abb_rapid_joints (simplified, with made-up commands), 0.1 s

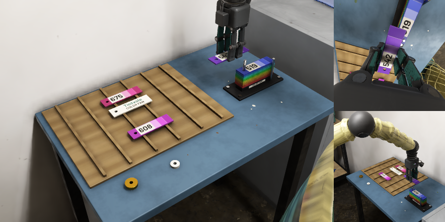R joints 141 53 5 94 -57 -53 108, 690 -615 927, 0 1 -100, -98 19 0, 35. Torso joints 662. Base. Camera 133 187 1500, 55 -53 -64, -71 -70 -3
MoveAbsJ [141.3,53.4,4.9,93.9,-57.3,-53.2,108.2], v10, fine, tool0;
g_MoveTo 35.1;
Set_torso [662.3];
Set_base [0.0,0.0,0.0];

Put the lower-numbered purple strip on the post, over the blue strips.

MoveAbsJ [144.8,56.3,0.9,92.9,-58.2,-54.3,104.5], v300, fine, tool0;
g_MoveTo 27.3;
